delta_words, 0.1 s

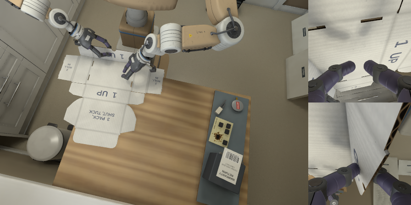R -188 670 449, 66 74 -11, 16 0 99, 0, tips 0 -7 145, 0 8 146. L -108 661 336, -58 81 -7, -14 -18 -97, 11, tips 0 14 146, 0 -14 147. Base. Camera 1547, 4 96 28, 100 -5 0

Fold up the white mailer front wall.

R left 1 near 2 cw 3t500514493i500477488 L right 0 tipaway 0 open 1t500500500i500500500
